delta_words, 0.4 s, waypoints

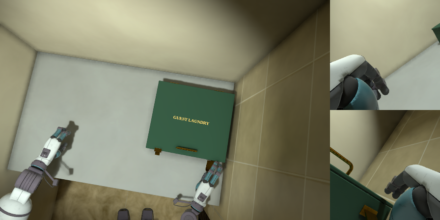R 230 1230 -125, 44 56 71, 30 -83 47, 111, tips 21 -8 154, 30 124 155, 6 124 155. L -504 1187 36, 13 91 40, -27 42 -87, 46, tips 21 -25 153, 30 -90 154, 6 -91 155. Base. Camera 1330, 0 99 15, 100 0 0

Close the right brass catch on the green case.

R right 2 down 2 away 6 tipnear 1 close 1t500500500i500500500m500500500 L right 0 close 1t501501499i499500500m500501500 B500500500
